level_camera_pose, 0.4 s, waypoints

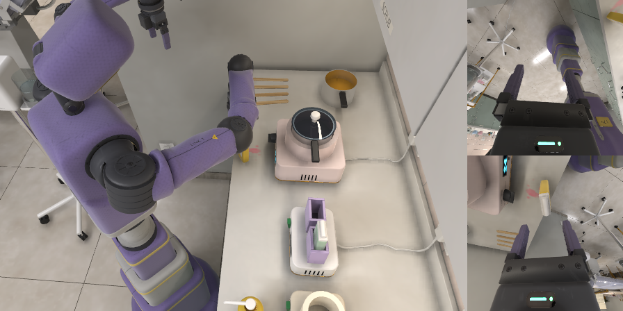R -5 740 711, 0 100 0, -91 0 -42, 56. L -242 592 890, 0 100 0, 64 0 -76, 68. Camera 946, -3 80 60, 100 4 0
R499685428500600500409500458056 L439648473500600500564500424068

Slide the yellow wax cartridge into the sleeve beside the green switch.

R499713427 L439648472500600500564500424068
